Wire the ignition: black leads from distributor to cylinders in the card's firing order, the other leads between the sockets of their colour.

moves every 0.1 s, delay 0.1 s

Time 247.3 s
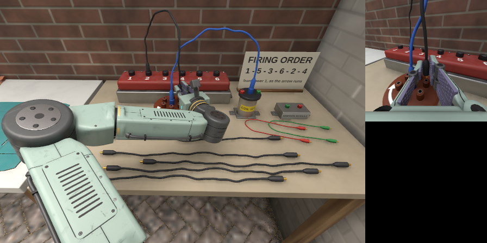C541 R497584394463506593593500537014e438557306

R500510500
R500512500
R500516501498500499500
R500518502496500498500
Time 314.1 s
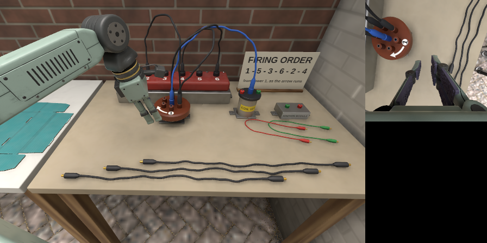C541 R476584353520597516520512403024e421543265

R494521457490511519500e500501501
R496522473489512513500
R499518488490509507500
R500510496494505503500
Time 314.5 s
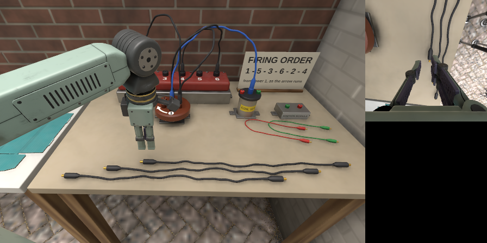C541 R474592335492600505504505400024e421543264

hold
R500499500
hold
R502505500
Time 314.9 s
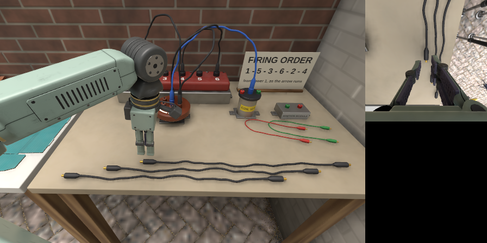C541 R474594334489599500499500400024e421543266

R503515500500501499500
R504523500
R503526499500500499500
R502523499
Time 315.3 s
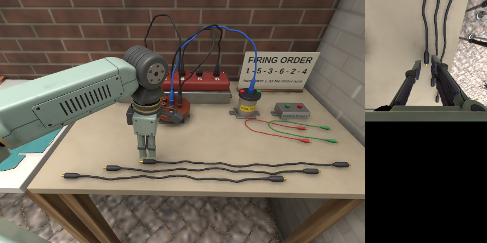C541 R475600334490600500498500400024e420546267

R501521499500500499500
R500517500
R500511500
R500506500
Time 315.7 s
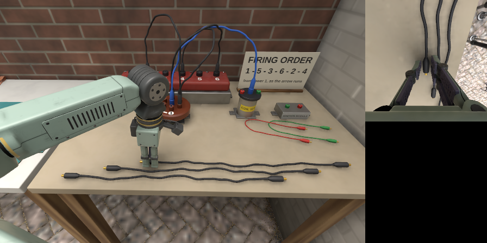C541 R476609334491600500499500400024e419550268

R500503500
hold
R500501500500500500477
hold
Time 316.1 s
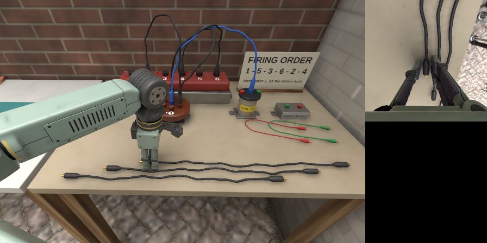C541 R476610334491600500499500400023e419551268

hold
R500501501
hold
hold
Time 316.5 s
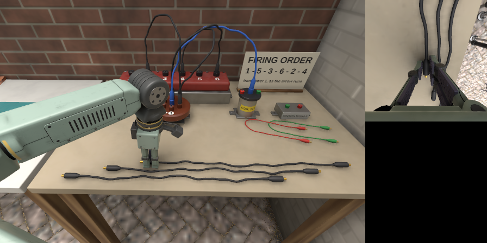C541 R476611334491600500499500400015e419551268

hold
hold
hold
hold
R499490500500502497500
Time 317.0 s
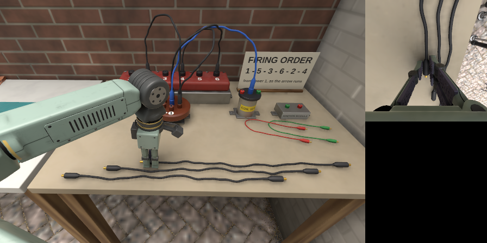C541 R476611334491600500499500400015e419551268

R498479499498505492500
R495470499495509483500
R491466500492513475500
R487468503489513470500e493523498
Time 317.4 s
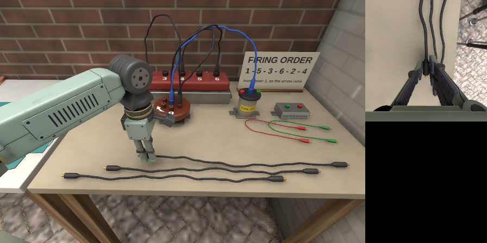C541 R474601333508600495489496401015e417554265

R483471507488511468500e497514503
R480478513488507468500e500509509
R479482521488503468500e502516520
R478487532488497467500e504526531
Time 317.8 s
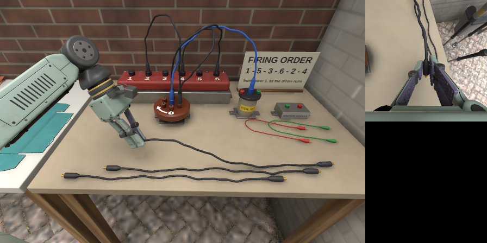C541 R467590337550583476472490405014e415561266

R479490541488491469500
R483491549490485473500
R488490556492481477500
R494488560494478481500
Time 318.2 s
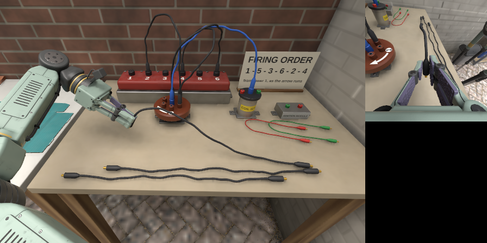C541 R458584355583550477481486403014e418572280

R498487562496477484500e514510526
R502485562499477487500e512503520
R506484562500476490500
R510484562502476492500
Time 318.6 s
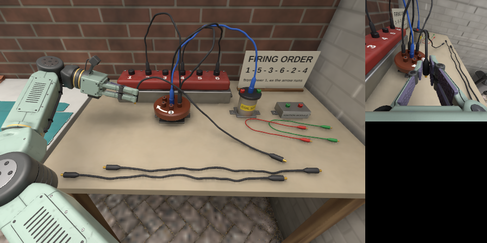C541 R458578381595529504509483402015e424577292

R512486561503476493500
R515486560505476494500
R520486560506476495500
R524489558508476496500
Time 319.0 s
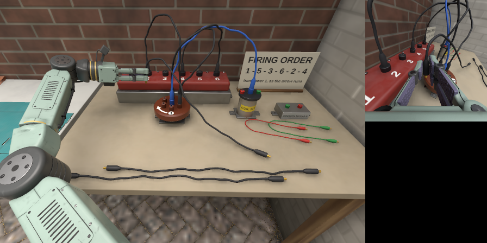C541 R463573406591520536539486409015e427578298

R527493555509477498500
R526498544509480499500
R525501533509484500500
R518503520506490501500
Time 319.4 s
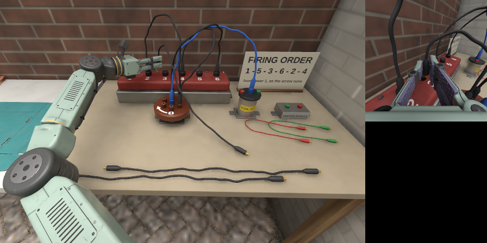C541 R473571427577511563564495423015e429581300

R512503511504494501500
R507501505
hold
hold
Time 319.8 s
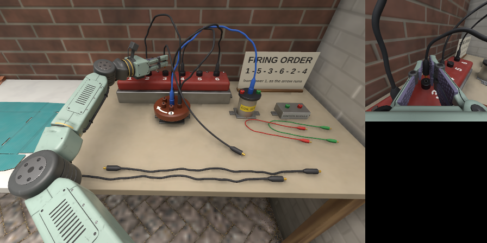C541 R478571432572508569569500428015e429584300

hold
hold
R500506500501499499500
R500510500
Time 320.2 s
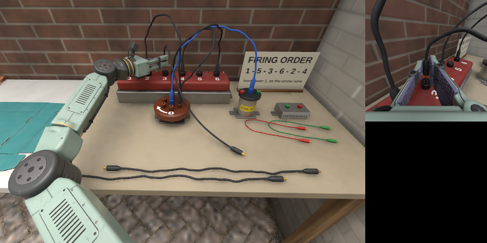C541 R478572432572508569569500428015e429584301

R500512501501500499500
R500509500
R501510500
R500511500
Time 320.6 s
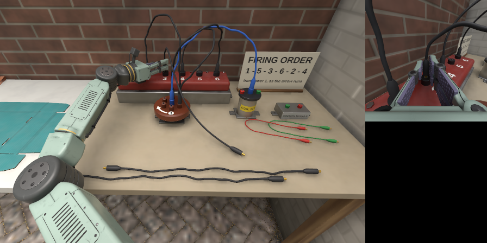C541 R478576432572506570570500428015e429588300

R501516501498500502500
R501519501496500503500
R501519501
R501514501
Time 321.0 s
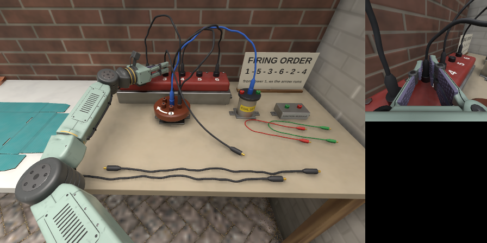C541 R478579432571507570570500429015e429590301

R501507501499501501500
R500500500500501500500
R500499500
R500498500500500500500
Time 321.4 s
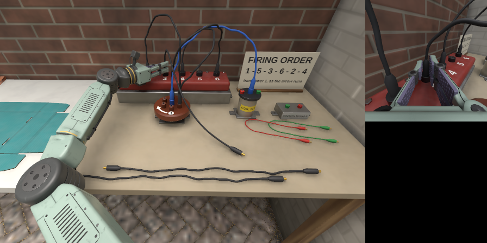C541 R478578432572507570570500428015e429590300

hold
hold
R500498500500500499510
R500498500500500499509
hold
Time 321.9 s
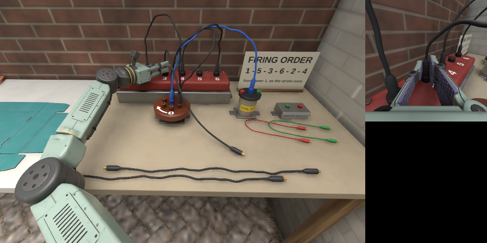C541 R478578432572506569570499428017e429590300

R500501500
R495500495
R487497487
R478495478498494497500
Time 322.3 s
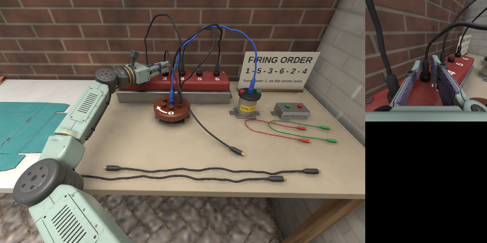C541 R477578431572506570570499428024e429590299

R474494470493485490500
R476493465490479484500
R484492465489477482500
R491494466490477479500
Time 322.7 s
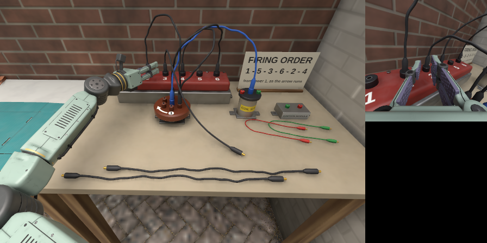C541 R467575418555504584582480447024e418586281

R498494466492477477500
R503495467494478475500e500448469
R509495467495478474500e504461480
R515496468496478473500e505473492
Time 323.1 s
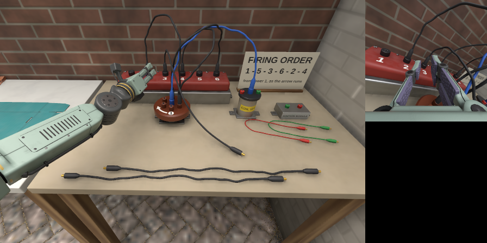C541 R466572403525500597582447479024e414563263

R521496469497479472500e506482504
R525496470495481473500e507486512
R530497469490484476500e507491517
R534497469485488481500e506494518
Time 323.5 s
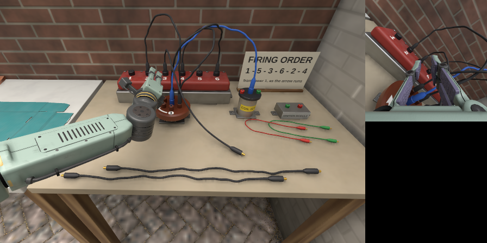C541 R475571389496504600558418505024e416554262

R535499471481494487500e506493515
R536501473479500493500e505494513
R537501473477506499500e505496513
R540502473475511504500e507493515
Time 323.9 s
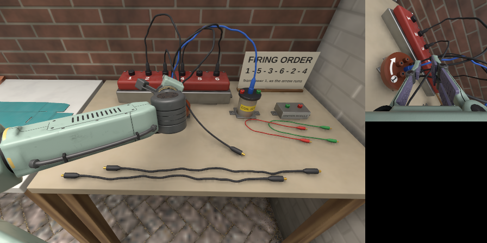C541 R488572377491532594543416532024e419551268

R542504472474515508500e510494522
R547506471472518510500e514494532
R550509470472519509500e520498543
R553512470473517506500e526496547
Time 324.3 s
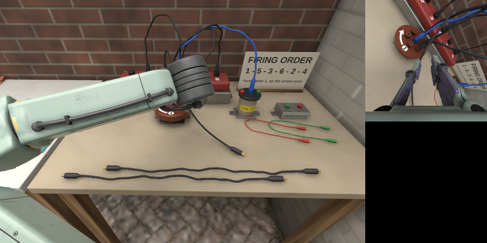C541 R506575364503566575561439551024e423548277

R555515470473514501500e530506554
R555517472471509496500e533512556
R551520476469502492500e533513549
R545521481467497492500e535510542
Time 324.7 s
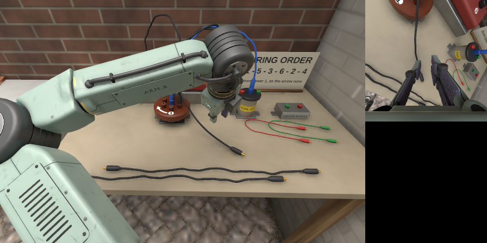C541 R525582353511588547570459559024e434550298

R539523486466494496500e538508539
R529521491471494501500e536505532
R518519495480495506500
R510514498488497507500
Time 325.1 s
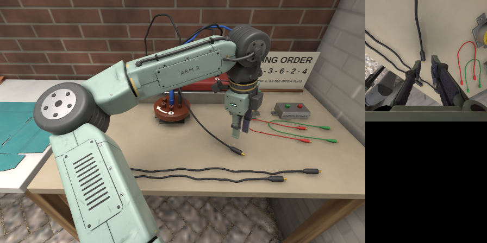C541 R542592346514599500563491577024e450552314

hold
R500501500500500501500
hold
hold
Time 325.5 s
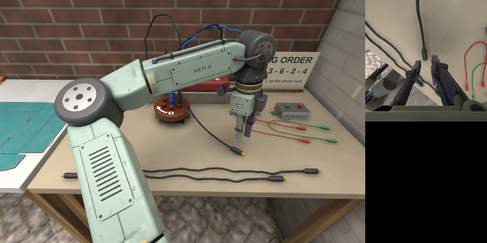C541 R543594346508599494562500579024e456552318

R498510500502497503500
R496521499503494505500
R496526499504493505500e499499499
R496526499504494505500e501499500
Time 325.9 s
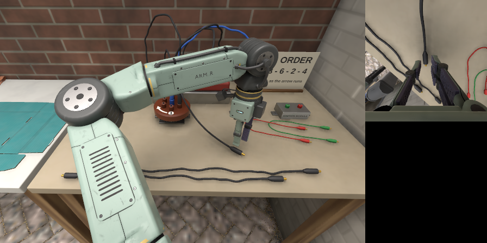C541 R542600346504600497557500582024e456552318

R498523499e500502501
R500520500
R500514500500499500500
R500509500
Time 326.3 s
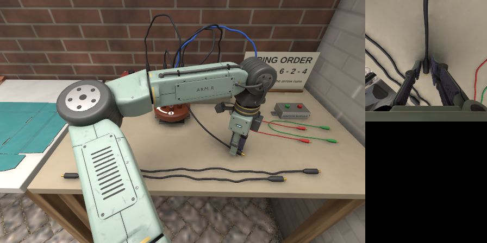C541 R542609345500600500554500584024e456553318

R500504500
R500502500
R500502500500500500490
R500502500500500500490
R500502500500500500490
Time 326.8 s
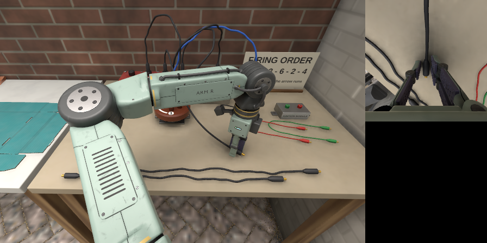C541 R542611346500600500553500585024e456555319

R500502500500500500490
R500501500500500500492
R500501500500501500492
R500501500500501500493
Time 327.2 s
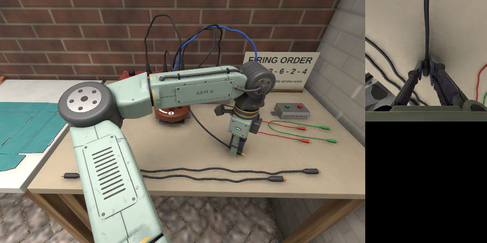C541 R542611346500600500553500585015e455555319

R500501500500500500500
hold
hold
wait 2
R499492501502500497500
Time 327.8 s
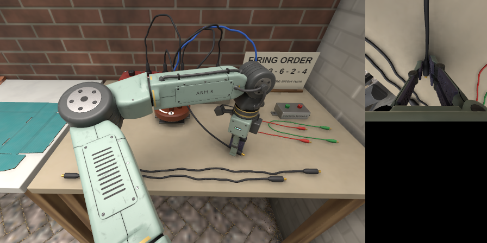C541 R542611345500600500554500584014e455555319

R496483502506501493500
R487475508515502488500e464500474
R479473514524502485500e450504461
R470474521530501490500e451503456
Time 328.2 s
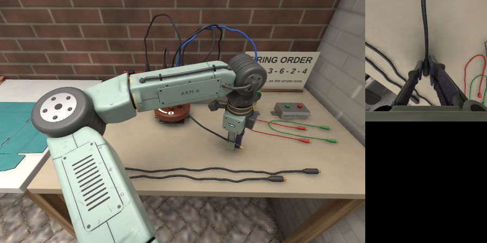C541 R538603348512598515554481582014e448554313

R462474527533499498500e460498456
R457476530532497507500e473490462
R454478532531495512500e481487467
R450480533529493514500e484487469
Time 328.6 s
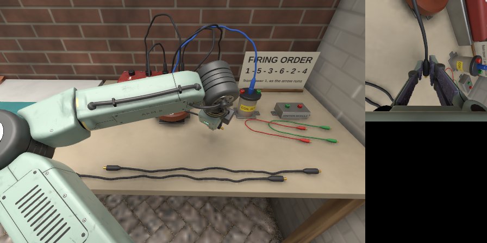C541 R522593359512581558553446565014e431554296

R447483531527492513500e484494470
R445484529526493509500e480506467
R445486526526495506500e476518463
R444488524525501506500e472529453
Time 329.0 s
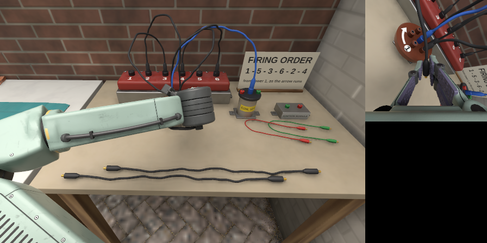C541 R500586372494553584557433547014e423552282

R446489522524509508500
R454489520520515511500
R461490517518519514500
R469492515517520515500
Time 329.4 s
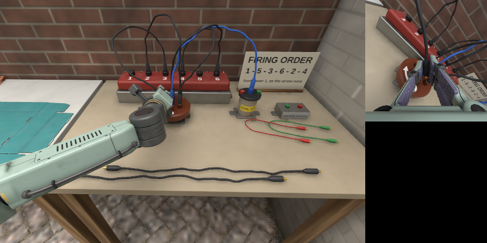C541 R479580381503523597571431515014e413566261

R475494513516521515500
R481496513514522515500
R486497513512524517500
R493498513510525518500
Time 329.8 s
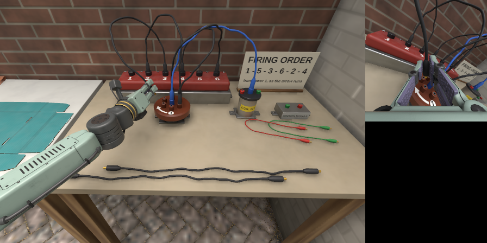C541 R469578386530505595583450476014e410575247

R500499512509526518500
R505501510510528518500
R510503508510529517500
R513505507510530516500
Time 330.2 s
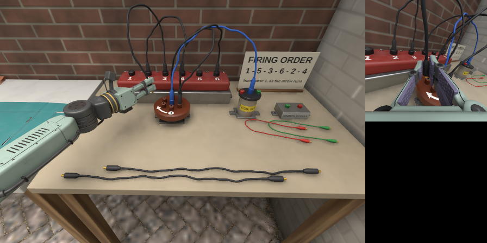C541 R469578391563505577576478439014e411570253

R515507505509529513500
R517509506507522508500
R518508508505513504500
R517506507502506502500
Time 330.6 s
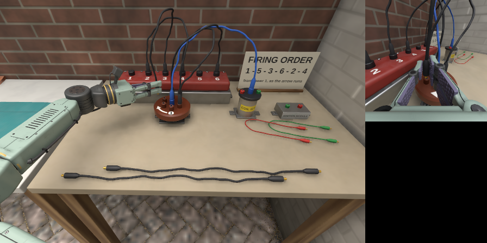C541 R475581394585510551551498414014e414573271

R512504506
R506503503e502496505
Re500498500
hold
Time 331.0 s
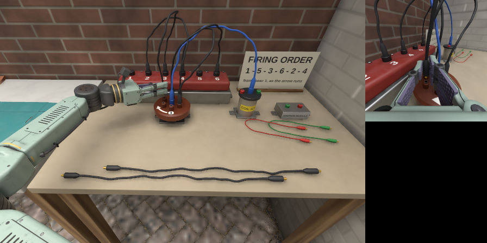C541 R479583396587510548549499413014e416574276

hold
hold
hold
R500504500501500500500
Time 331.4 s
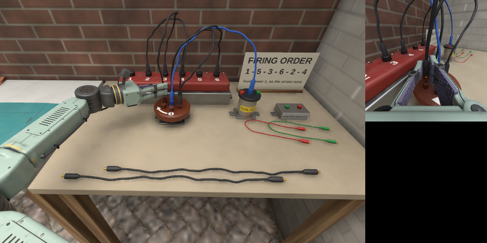C541 R479584396587510548549499413014e416575276

R501508500
R501510500
R500509500
R500510500
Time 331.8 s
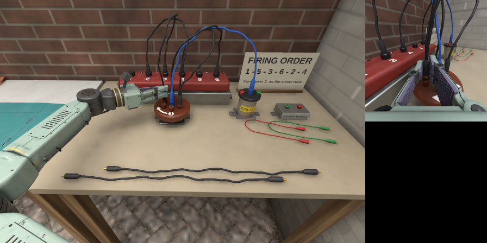C541 R480587396587510549549500413014e416577276

R500512500
R501515501499500502500
R501518501498500504500
R501518501
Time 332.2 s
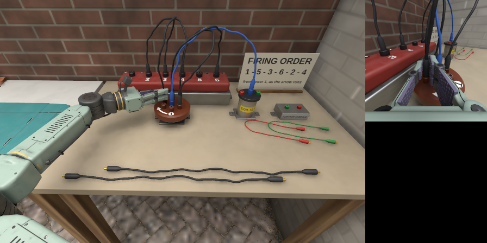C541 R480590396587510549549501413014e416580277

R501513501
R500506501499500500500e500498499
R500499500500500499500
R500498500
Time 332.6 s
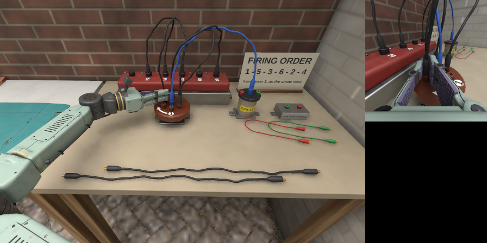C541 R480590396587510549549500413014e416579277

R500497500
hold
hold
R500497500500500499510
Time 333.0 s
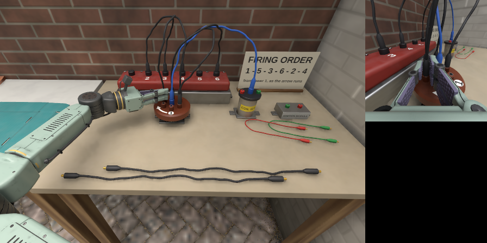C541 R480590396587510549549500413014e416578276

R500497500500500499509
hold
hold
R494501497
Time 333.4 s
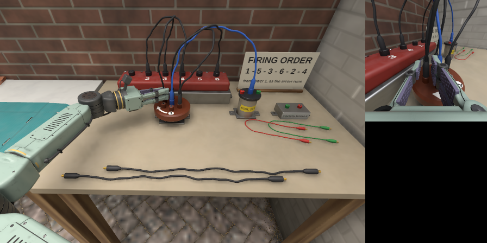C541 R480589396587510549549500413024e416578276

R482497490
R479493484497494498500
R486490480492483494500
R501489478488475490500e489483444
